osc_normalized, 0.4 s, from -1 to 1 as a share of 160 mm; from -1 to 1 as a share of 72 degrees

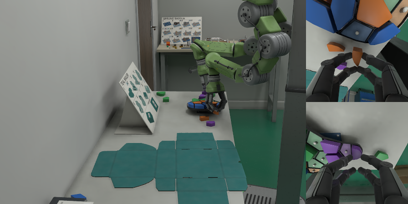R 384 -208 85, -22 -6 -97, 27 -96 0, 18, tips 18 -17 147, 18 17 147, -18 9 147, -18 -10 147. L 268 63 57, -14 18 -97, -79 -61 0, 17, tips 19 16 146, 18 -17 146, -18 -5 142, -18 7 142. Base. Camera -133 1894 769, 36 -87 -34, -93 -37 -3

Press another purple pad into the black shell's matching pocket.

[0.000, 0.003, -0.036, 0.000, 0.000, 0.000, 0.95, 0.000, 0.042, -0.001, 0.000, -0.037, 0.001, 0.000, -0.020, 0.002, 0.000, 0.031, 0.002, -0.019, -0.022, 0.175, 0.001, 0.001, 0.230, 0.96, 0.000, 0.000, 0.000, 0.000, 0.000, 0.000, 0.000, 0.000, 0.000, 0.000, 0.000, 0.000, 0.000, 0.000, 0.000]
